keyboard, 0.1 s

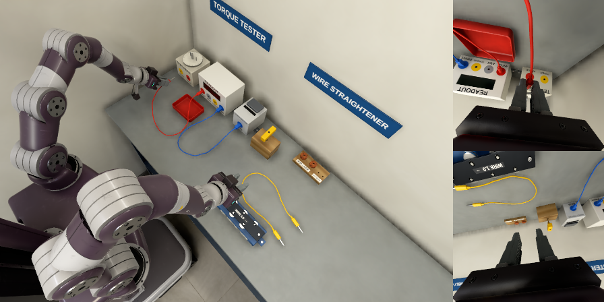R 66 779 300, 55 67 50, -67 0 74, 32. L -258 873 821, 52 71 48, -69 0 73, 14. Base. Camera 996, 2 88 47, 100 -3 0

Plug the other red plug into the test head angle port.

L> d6 f1 w10 x14
